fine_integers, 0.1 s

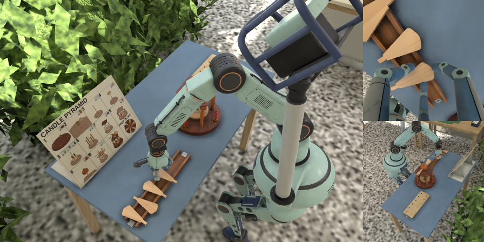R 364 338 49, 1 0 -100, 50 -87 0, 41, tips 0 -30 146, 24 14 146, -24 14 146. Base. Camera -83 868 1186, 35 -55 -76, -84 -54 1
36383,33808,4865,-30328,-8126,-109,4127,0,-2957,14602,2430,1367,14595,-2449,1450,14605,0,0,0

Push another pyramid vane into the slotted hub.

36704,33124,6264,-30328,-8124,-106,2649,0,-2221,14361,1558,836,14225,-1451,794,14265,4,1,0
